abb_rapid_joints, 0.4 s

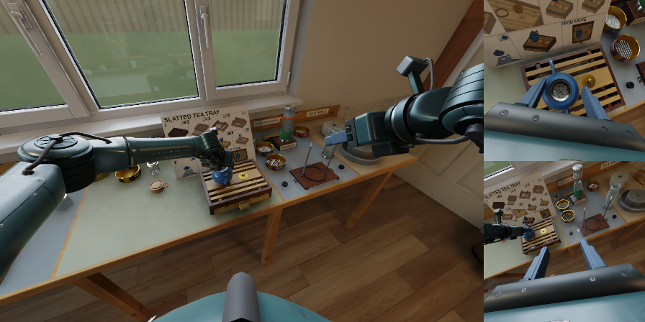R joints 65 62 -38 137 -116 91 51, 443 -225 1207, 73 14 -67, 19 -98 0, 59. L joints 85 18 -105 70 -119 51 58, 653 77 954, 55 -8 -83, -16 -99 -1, 68. Torso joints 473. Base. Head 0 39. Camera 115 0 1412, 78 0 -63, 0 -100 0
T_ROB_R: MoveAbsJ [65.5,62.0,-37.7,136.7,-116.1,91.4,50.7], vmax, fine, tool0;
T_ROB_R: g_MoveTo 59.3;
T_ROB_L: MoveAbsJ [85.0,18.3,-105.5,70.4,-118.9,50.8,58.2], vmax, fine, tool0;
T_ROB_L: g_MoveTo 68.3;
Set_torso [473.4];
Set_base [0.0,0.0,0.0];
Set_head [-0.1,39.1];

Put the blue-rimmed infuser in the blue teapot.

T_ROB_R: MoveAbsJ [65.1,62.1,-37.8,136.9,-116.4,91.2,50.9], vmax, fine, tool0;
T_ROB_L: MoveAbsJ [89.6,22.5,-105.5,78.2,-117.5,53.4,60.1], vmax, fine, tool0;
Set_torso [475.6];
Set_base [0.2,-0.1,0.0];
Set_head [0.0,39.1];
